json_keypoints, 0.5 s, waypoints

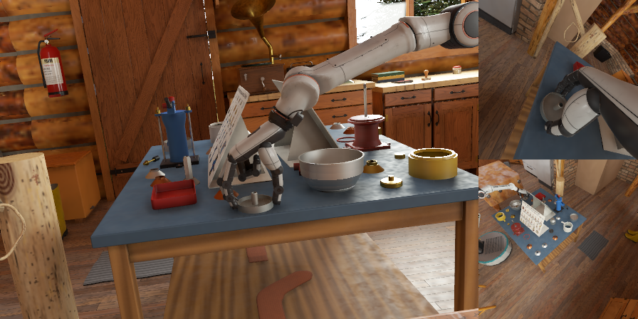R 817 467 754, 0 0 -100, 94 33 0, 83, tips 22 14 177, 34 118 178, 9 119 178, -14 57 86, -30 57 77. Base. Camera 388 1362 1097, 44 -86 -23, -90 -43 -11
{"arm": {"points": [817.4, 466.3, 873.7, 768.7, 449.6, 753.7, 866.0, 483.7, 753.7], "thumb": [21.6, 14.1, 177.0], "index": [33.6, 117.7, 178.2], "middle": [9.1, 119.2, 178.2], "ring": [-13.8, 56.6, 86.3], "little": [-29.9, 57.1, 77.5]}, "base": [0.0, 0.0, 0.000]}

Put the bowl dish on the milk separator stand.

{"arm": {"points": [817.0, 462.5, 900.8, 775.3, 448.2, 780.8, 858.6, 477.4, 780.8], "thumb": [22.6, 27.0, 176.0], "index": [32.8, 111.1, 178.0], "middle": [9.1, 112.5, 177.2], "ring": [-13.7, 58.3, 80.3], "little": [-30.3, 59.0, 72.9]}, "base": [0.0, 0.1, 0.000]}
